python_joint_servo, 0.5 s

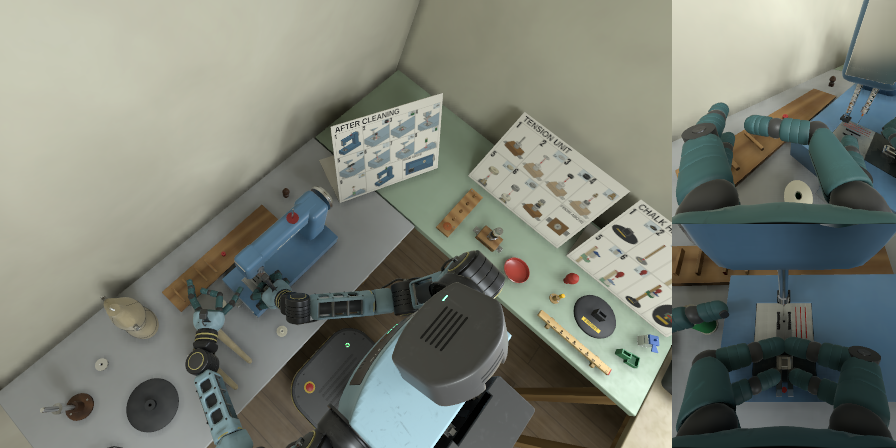R joints 8 -4 -49 87 152 69 -36, 470 36 60, 65 1 -76, 1 -100 0, 0, tips 19 -6 108, 19 7 108, -19 12 109, -19 -11 109. L joints 10 32 -31 75 138 -29 -21, 561 147 106, 69 -71 -18, -72 -70 0, 25, tips 19 -25 104, 19 -66 131, -19 -66 131, -19 75 127. Torso joints 810. Base. Camera 207 194 1290, 19 -35 -92, -72 -68 12
right.servo_j([0.138, -0.063, -0.863, 1.512, 2.645, 1.196, -0.622])
right.gripper.move(0.000)
right.move_thumb(0.019, -0.006, 0.108)
right.move_index(0.019, 0.007, 0.108)
right.move_middle(-0.019, 0.012, 0.109)
right.move_ring(-0.019, -0.011, 0.109)
left.servo_j([0.179, 0.557, -0.533, 1.308, 2.411, -0.508, -0.370])
left.gripper.move(0.025)
left.move_thumb(0.019, -0.025, 0.104)
left.move_index(0.019, -0.066, 0.131)
left.move_middle(-0.019, -0.066, 0.131)
left.move_ring(-0.019, 0.075, 0.127)
torso.move(0.810)
base.move(0.000, 0.000, 0.000)

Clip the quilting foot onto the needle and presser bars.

right.servo_j([0.134, -0.067, -0.860, 1.508, 2.638, 1.192, -0.623])
right.gripper.move(0.017)
right.move_thumb(0.019, -0.018, 0.109)
right.move_index(0.019, 0.018, 0.109)
right.move_middle(-0.019, 0.018, 0.109)
right.move_ring(-0.019, -0.018, 0.109)
left.move_ring(-0.019, 0.076, 0.127)
